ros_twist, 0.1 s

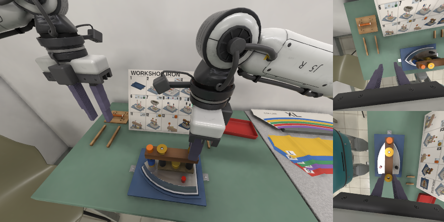R 334 -42 167, 0 0 -100, 99 -10 0, 27. L 380 238 221, 0 0 -100, 0 -100 0, 40. Base. Camera 155 10 444, 77 9 -63, 12 -99 0

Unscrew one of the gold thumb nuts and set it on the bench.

right_twist: {linear: {x: 0.000, y: -0.002, z: 0.069}, angular: {x: 0.00, y: 0.00, z: 0.00}}
right_gripper: {position: 0.000}
left_twist: {linear: {x: -0.012, y: -0.062, z: 0.000}, angular: {x: -0.01, y: 0.00, z: -0.70}}
left_gripper: {position: 0.040}
cmd_vel: {linear: {x: 0.000, y: 0.000}, angular: {z: 0.00}}
